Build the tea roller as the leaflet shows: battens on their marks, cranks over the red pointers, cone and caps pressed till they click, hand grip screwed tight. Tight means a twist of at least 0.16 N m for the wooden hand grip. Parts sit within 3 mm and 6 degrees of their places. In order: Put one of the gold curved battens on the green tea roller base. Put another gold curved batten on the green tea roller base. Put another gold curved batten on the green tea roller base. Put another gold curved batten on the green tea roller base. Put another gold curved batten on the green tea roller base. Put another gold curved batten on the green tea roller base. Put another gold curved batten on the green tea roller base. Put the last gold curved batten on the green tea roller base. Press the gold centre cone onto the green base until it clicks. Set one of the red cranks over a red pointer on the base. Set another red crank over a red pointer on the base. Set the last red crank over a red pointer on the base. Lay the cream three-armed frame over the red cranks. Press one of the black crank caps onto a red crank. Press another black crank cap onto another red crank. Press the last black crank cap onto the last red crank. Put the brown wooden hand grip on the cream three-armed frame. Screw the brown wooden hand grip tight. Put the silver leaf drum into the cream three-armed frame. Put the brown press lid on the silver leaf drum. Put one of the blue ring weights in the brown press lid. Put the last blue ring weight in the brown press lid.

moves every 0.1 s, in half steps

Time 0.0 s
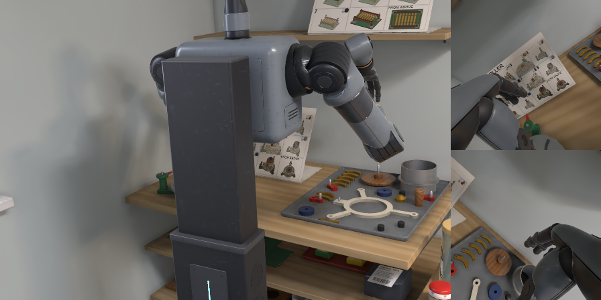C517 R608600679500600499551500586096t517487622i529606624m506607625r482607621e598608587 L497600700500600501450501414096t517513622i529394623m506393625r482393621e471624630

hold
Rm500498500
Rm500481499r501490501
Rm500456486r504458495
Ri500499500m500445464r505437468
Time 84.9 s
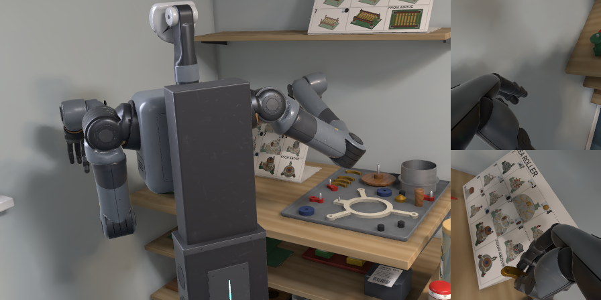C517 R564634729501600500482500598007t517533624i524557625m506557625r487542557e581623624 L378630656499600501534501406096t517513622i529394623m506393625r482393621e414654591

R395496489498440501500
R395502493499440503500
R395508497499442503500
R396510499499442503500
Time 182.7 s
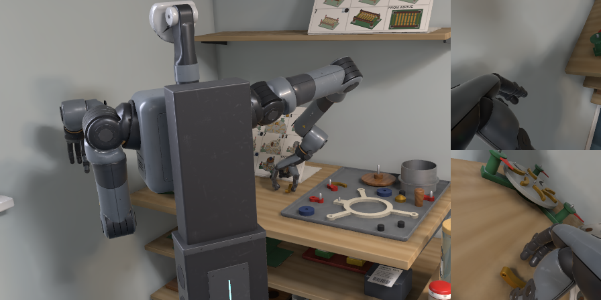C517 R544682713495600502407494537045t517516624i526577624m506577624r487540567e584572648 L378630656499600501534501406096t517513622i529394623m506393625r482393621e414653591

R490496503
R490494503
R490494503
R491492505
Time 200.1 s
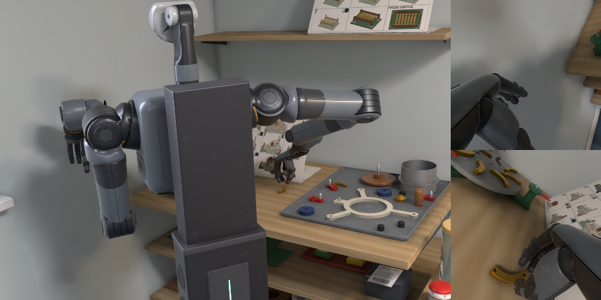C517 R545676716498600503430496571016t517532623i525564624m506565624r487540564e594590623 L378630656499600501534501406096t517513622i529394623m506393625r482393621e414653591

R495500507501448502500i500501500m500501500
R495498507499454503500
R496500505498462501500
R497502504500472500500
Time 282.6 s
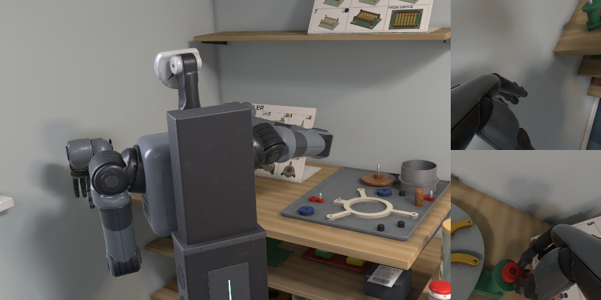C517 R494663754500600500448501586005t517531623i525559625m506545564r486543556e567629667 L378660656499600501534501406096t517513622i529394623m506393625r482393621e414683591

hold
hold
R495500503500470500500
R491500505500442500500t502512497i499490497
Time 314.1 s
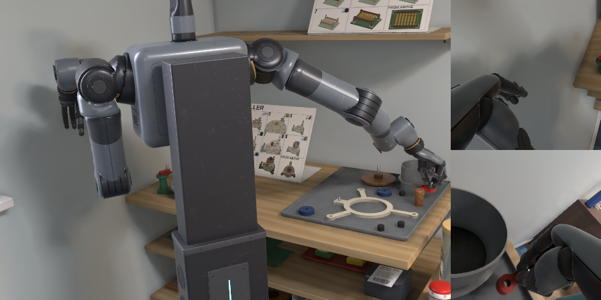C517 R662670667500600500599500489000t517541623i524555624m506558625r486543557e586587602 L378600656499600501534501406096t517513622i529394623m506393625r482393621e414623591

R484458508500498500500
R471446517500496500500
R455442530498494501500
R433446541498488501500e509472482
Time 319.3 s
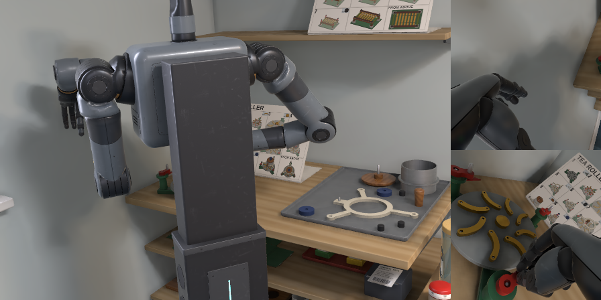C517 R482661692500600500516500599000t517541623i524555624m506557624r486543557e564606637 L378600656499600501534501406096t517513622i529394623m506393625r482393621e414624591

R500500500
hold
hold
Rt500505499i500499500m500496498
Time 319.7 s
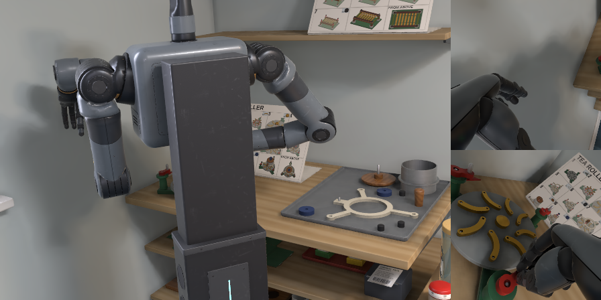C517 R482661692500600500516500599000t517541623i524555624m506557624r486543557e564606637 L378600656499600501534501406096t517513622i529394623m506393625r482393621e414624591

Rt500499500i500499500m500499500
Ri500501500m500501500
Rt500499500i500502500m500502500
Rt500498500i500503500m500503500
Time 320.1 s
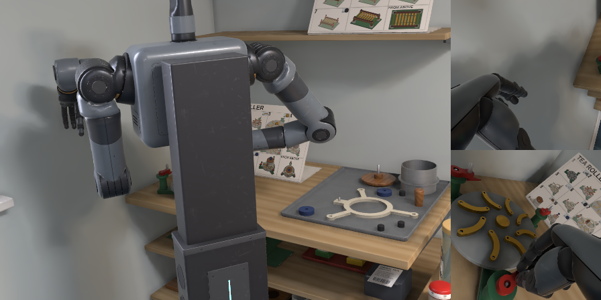C517 R482661692500600500516500599002t517539623i524556624m506559624r486543557e564606637 L378600656499600501534501406096t517513622i529394623m506393625r482393621e414624591

Rt500497500i500504500m500503500
Rt500489500i501510500m500509500r500499504
Rt500489500i501511500r500498506
Ri501507501m500505500r500498507
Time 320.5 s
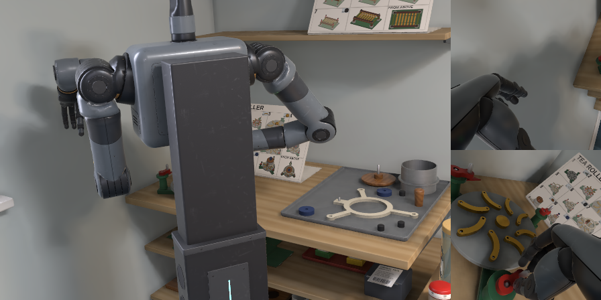C517 R482661692500600500516500599022t517529624i525566624m506568624r487541561e564606637 L378600656499600501534501406096t517513622i529394623m506393625r482393621e414624591

Rr500499506
Rm500499500r500499504
hold
R500494500
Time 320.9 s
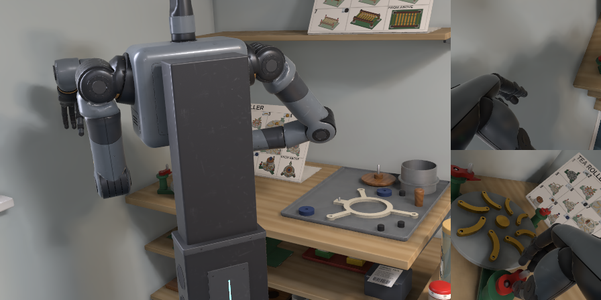C517 R482661692500600500515500599024t517527623i525567625m506567624r487540566e564606637 L378600656499600501534501406096t517513622i529394623m506393625r482393621e414624591

R500482500r500500501
R503468505
R505460518e506486517
R508464538
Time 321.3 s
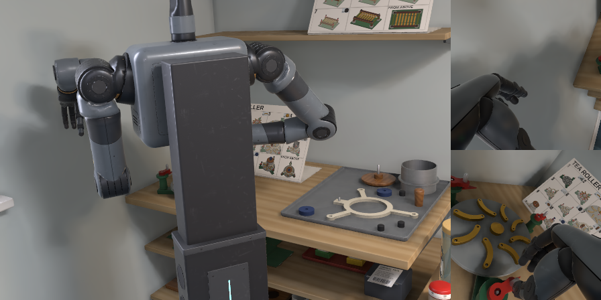C517 R482654695500600500515500599024t517527623i525567625m506567624r487540567e565605639 L378600656499600501534501406096t517513622i529394623m506393625r482393621e414623591

R517476563
R520486582
R522494587500498500500
R521498581
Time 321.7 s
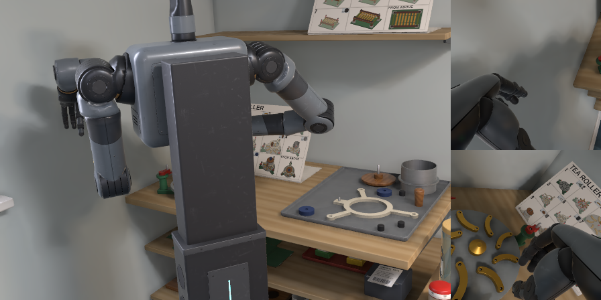C517 R487651712500600500515500599024t517527623i525567625m506567624r487540567e565601645 L378600656499600501534501406096t517513622i529394623m506393625r482393621e414623591

R518502570e496484527
R514504554
R510504537
R506504524
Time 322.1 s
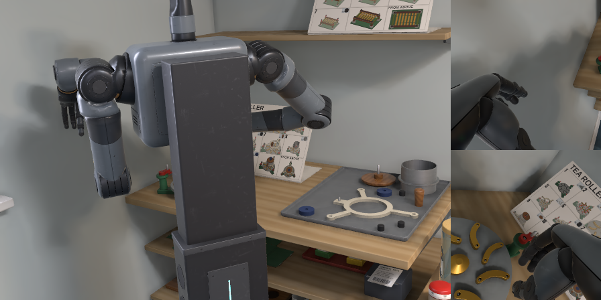C517 R490652723500600500515500599024t517527623i525567625m506567624r487540567e564599649 L378600656499600501534501406096t517513622i529394623m506393625r482393621e414623591

hold
hold
hold
B500500498
B501500491
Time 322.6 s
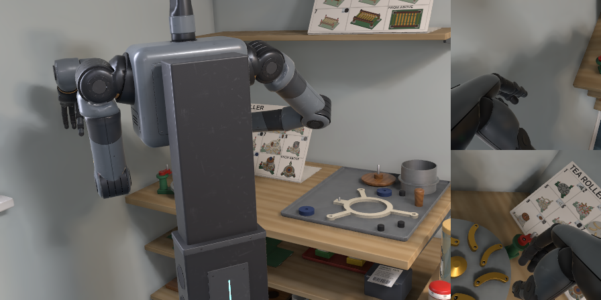C517 R490652723500600500515500599024t517527623i525567625m506567624r487540567e564599650 L378600656500600501534501406096t517513622i529394623m506393625r482393621e414623591

B502500481
B502500470
R504500500 L504500503 B502500462
R504500500 B503500453
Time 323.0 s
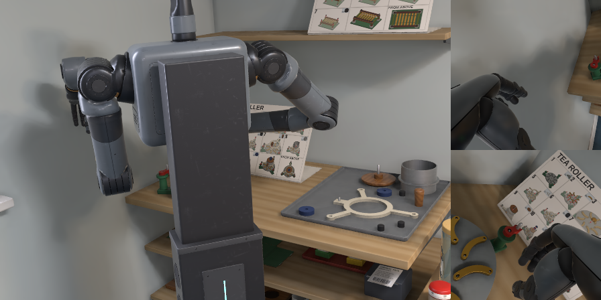C517 R501652723500600500523500597024t517527623i525567625m506567624r487540567e569599643 L384600665500600501526501403096t517513622i529394623m506393625r482393621e416623597

B504500446
R500500500500502500500 B504499439
R500500500 L501500502 B505499434
R502500499 B505499429
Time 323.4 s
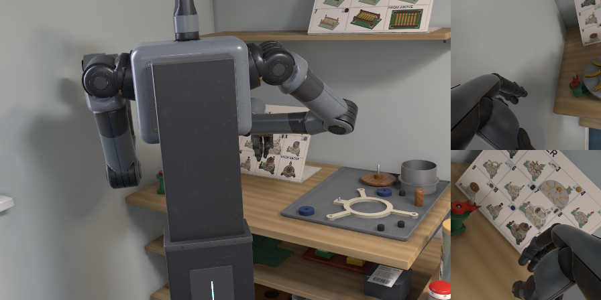C517 R528652717500600500541500591024t517527623i525567625m506567624r487540567e579599627 L402600682500600501508501400096t517513622i529394623m506393625r482393621e420623610

B505499426
L502498499 B505499423
B505499421
B505499421
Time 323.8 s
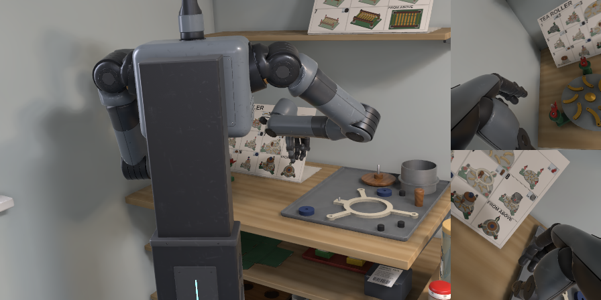C517 R559652703500600500561500579024t517527623i525567625m506567624r487540567e588599603 L429600699500600501484501401096t517513622i529394623m506393625r482393621e429623624

B505499422
B505499424
B505499428
B504499432
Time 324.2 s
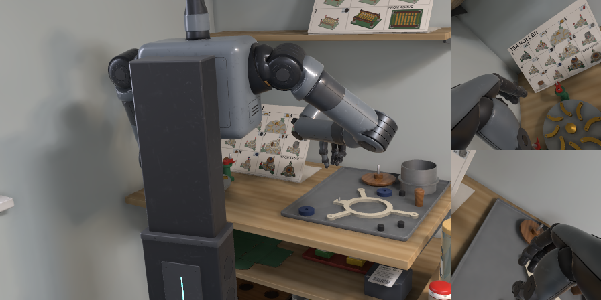C517 R586652683500600500578500562024t517527623i525567625m506567624r487540567e591599579 L458600709500600501462501408096t517513622i529394623m506393625r482393621e441623636

B504499438
B503499444
B503499452
L497500499 B502499460
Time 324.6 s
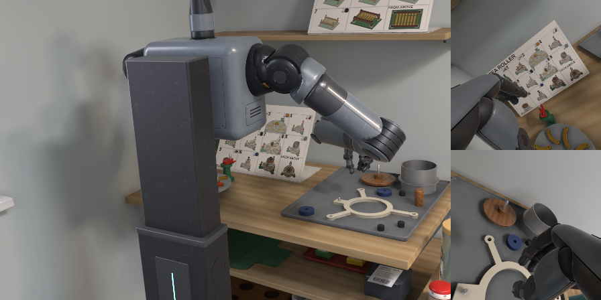C517 R602652664500600500588500548024t517527623i525567625m506567624r487540567e589599560 L481600711500600501446501416096t517513622i529394623m506393625r482393621e451623643

R498500501 B502499469
B501499479
R499498503 L496500502 B500499488
R497498504500498500500
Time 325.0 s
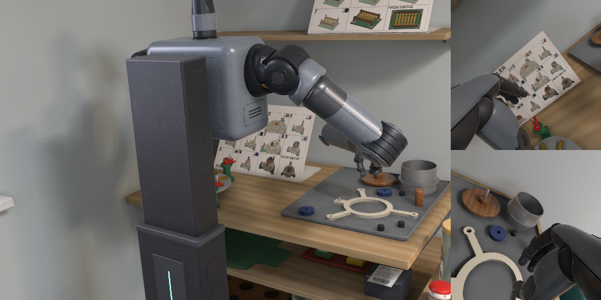C517 R608652656500600500591500542024t517527623i525567625m506567624r487540567e587599553 L490600711500600501441501420096t517513622i529394623m506393625r482393621e456623645

hold
hold
hold
B500500500
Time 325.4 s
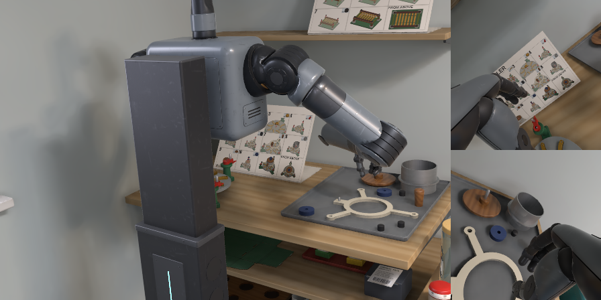C517 R607652656500600500591500542024t517527623i525567625m506567624r487540567e587599553 L490600712500600501440501420096t517513622i529394623m506393625r482393621e456623645

L500500500
L497502504e491500505
L494506510500502500500e478502509
L491508514500504500500e466502513
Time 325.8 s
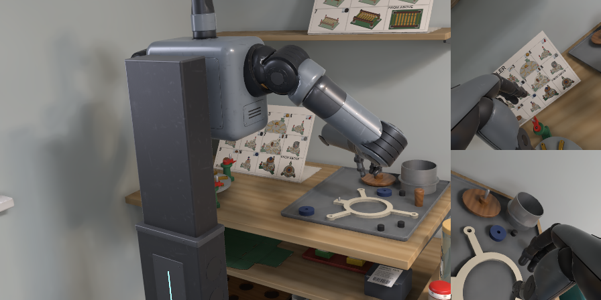C517 R607652655500600500591500542024t517527623i525567625m506567624r487540567e587599553 L489600712500600501440501420096t517513622i529394623m506393625r482393621e453624646

L490510516499506498500e456502516
L487510518499506498500e445500519
L482510518499506498500e434498520
L481510519498508496500e424492523
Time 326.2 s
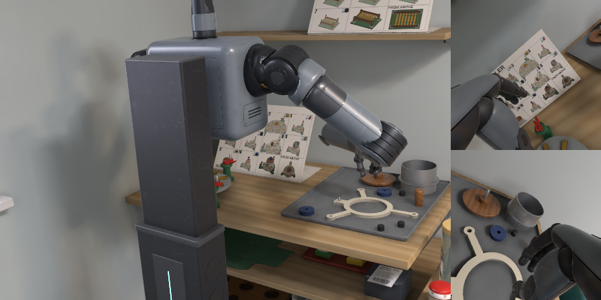C517 R607652656500600500591500542024t517527623i525567625m506567624r487540567e587599553 L487603716501600500436500423096t517513622i529394623m506393625r482393621e442623651

L476508519496508497500e416486525
L470506520496506497500e407478525
L465500520496504497500e402468523
L461492520e399458522
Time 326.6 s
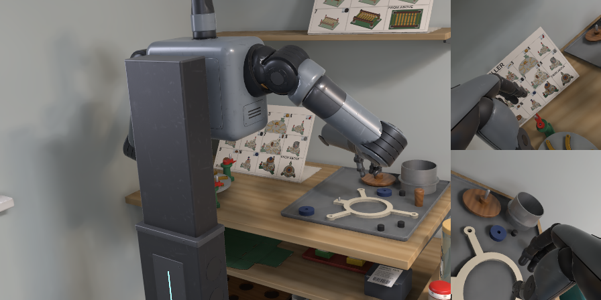C517 R607652656500600500591500542024t517527623i525567625m506567624r487540567e587599553 L480604720502600497432499426096t517513622i529394623m506393625r482393621e422619656

L458482519499502498500e396446522
L459472517501502497500e397436519
L463464516504500498500e403426516
L471456513504500500500e410414517
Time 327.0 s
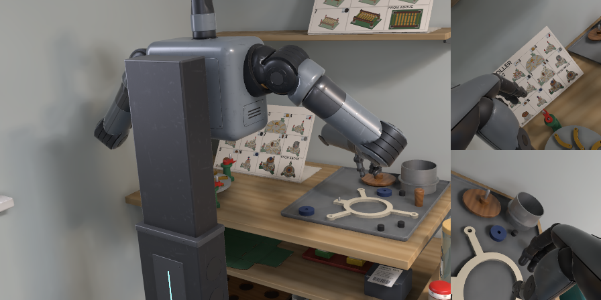C517 R607652656500600500591500543024t517527623i525567625m506567624r487540567e587599553 L472599724502600498431500427096t517513622i529394623m506393625r482393621e399604661

L481450507504502500500e421406516
L495448503506504499500e431402515
L505448497504506500500e443398516
L518450491504508500500e456396516
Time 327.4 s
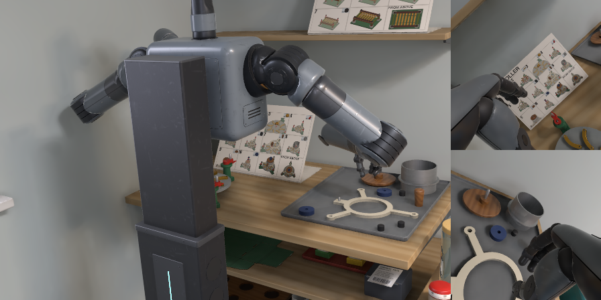C517 R607652656500600500591500542024t517527623i525567625m506567624r487540567e587599553 L470588725502600501429502429096t517513622i529394623m506393625r482393621e384583665

L527454486504508500500e470398516
L535460480503510501500e481404516
L539466475501512502500e490410516
L543472474500512500500e499420516
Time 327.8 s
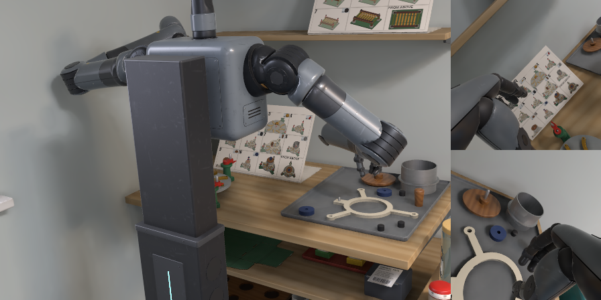C517 R607652656500600500591500542024t517527623i525567625m506567624r487540567e587599553 L477579721501600503424502435096t517513622i529394623m506393625r482393621e379561669

L542478472498510501500e503430514
L539484471498510501500e509438513
L536490473497510499500e513448512
L530494476497508499500e508460507
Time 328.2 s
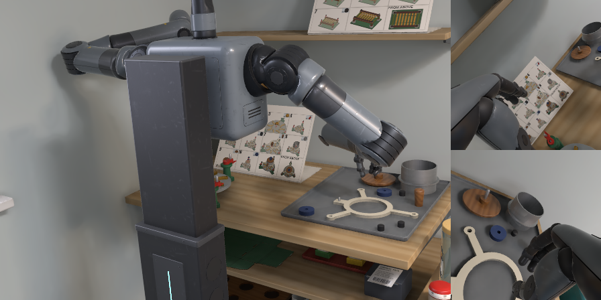C517 R607652656500600500591500542024t517527623i525567625m506567624r487540567e587599553 L486575714500600502419501441096t517513622i529394623m506393625r482393621e381547672

L522496482497506499500e507470505
L514498488497504499500
L506498495
hold
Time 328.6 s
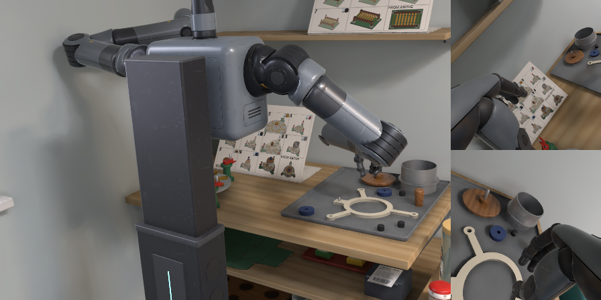C517 R607652656500600500591500542024t517527623i525567625m506567624r487540567e587599553 L489575712500600500417500444096t517513622i529394623m506393625r482393621e383542673

L500500500
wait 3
L499502503
L496506506500502500500
L493510513497504499500e498516501
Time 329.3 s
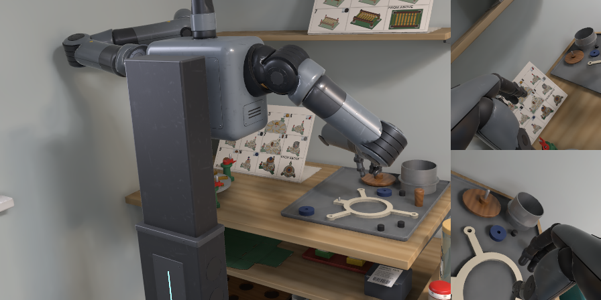C517 R607652656500600500591500542024t517527623i525567625m506567624r487540567e587599553 L489575712500600500417500444096t517513622i529394623m506393625r482393621e383542673

L491514518497504499500e497528504
L489520522497506499500e497534504
L489528523496508497500e496538502
L494538523495510496500e501546506
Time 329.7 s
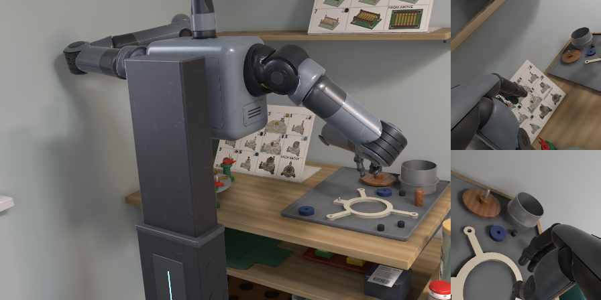C517 R607652656500600500591500542024t517527623i525567625m506567624r487540567e587599553 L487580717502600497414500448096t517513622i529394623m506393625r482393621e382549674

L500544522495514496500e507554510
L509552518495518496500e514558515
L520560512495522494500e520564517
L531566504495528494500e526566520
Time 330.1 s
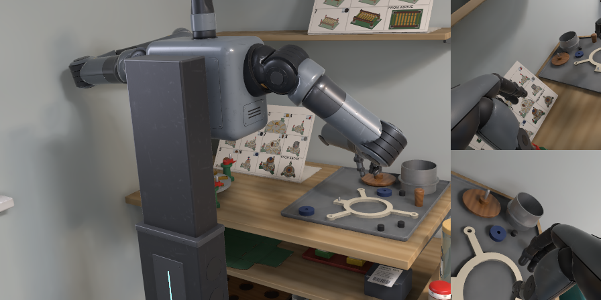C517 R607652656500600500591500542024t517527623i525567625m506567624r487540567e587599553 L489591720505600493408501460096t517513622i529394623m506393625r482393621e385562677

L544570493495532494500e536564526
R500500500 L556574482495536496500e544564529
L568574470497540495500e554562531
L579572457499544494500
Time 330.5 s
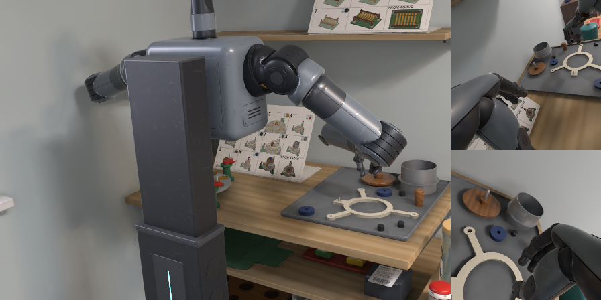C517 R607652656500600500591500542024t517527623i525567625m506567624r487540567e587599553 L501607717505599487401504487096t517513622i529394623m506393625r482393621e395576683

L584570445502546495500
L586566436502550495500e571540533
L585560429504552495500e573530532
L579554426507550496500e574522530
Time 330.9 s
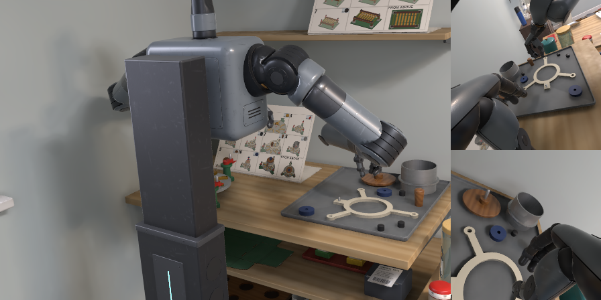C517 R607652656500600500591500542024t517527623i525567625m506567624r487540567e587599553 L520622704503599487403506525096t517513622i529394623m506393625r482393621e411585691

L569550424509548495500e572518526
L559546427510546497500e567512522
L550540432510544497500e564506519
L541534439508540498500e557500516
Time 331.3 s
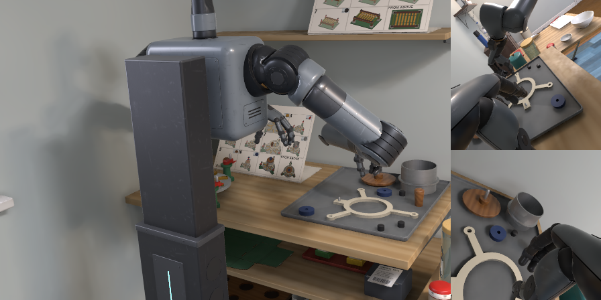C517 R607652656500600500591500542024t517527623i525567625m506567624r487540567e587599553 L533632688501600494419504558096t517513622i529394623m506393625r482393621e427587696

L529530447509534500500e549498513
L521524458509528500500e539496509
L514518470506520499500e529496508
L508512480502514499500e518498504
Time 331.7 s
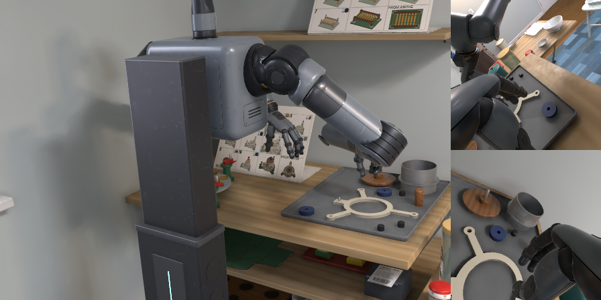C517 R607652656500600500591500542024t517527623i525567625m506567624r487540567e587599553 L538638679500600500434500575096t517513622i529394623m506393625r482393621e436587699

L503506489
L501500497500502500500
hold
L500500500
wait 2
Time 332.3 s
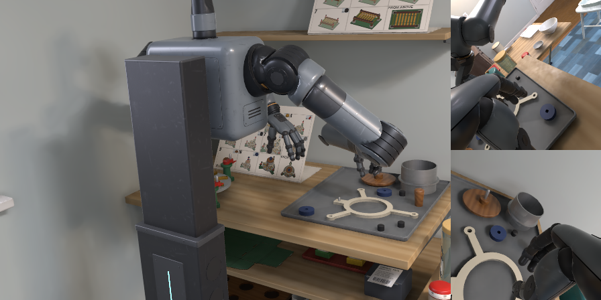C517 R607652656500600500591500542024t517527623i525567625m506567624r487540567e587599553 L539639677500600500436500577096t517513622i529394623m506393625r482393621e437587699

Lm500513500r500505501
Lm500539491r502527499
Li500501500m500556469r505559478
Lm500547455r504559453
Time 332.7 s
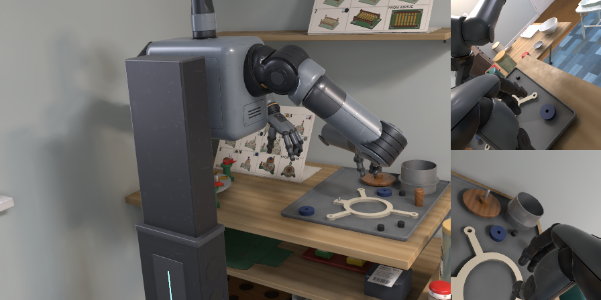C517 R607652656500600500591500542024t517527623i525567625m506567624r487540567e587599553 L539639677500600500436500577083t517513622i529394624m506432615r485424619e437587699

Lm500524461r502536449
hold
Lm500501493
Lr500500496
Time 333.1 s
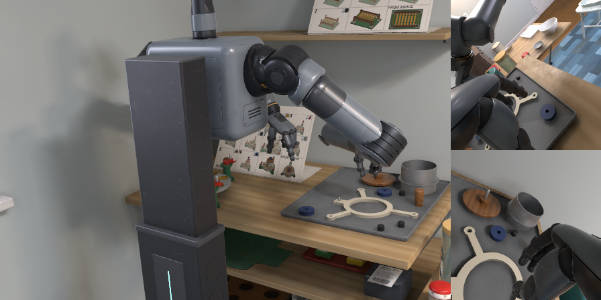C517 R607652656500600500591500542024t517527623i525567625m506567624r487540567e587599553 L539639677500600500436500577071t517513622i529395624m506456576r487460568e437587699

Rt500499500i500501500 Lm500500499
Rt500493502i501509502m500494496
Rt499480502i502522502m500482482
Rt500469500i503532500m500479465
Rt500468497i503527498m500485462
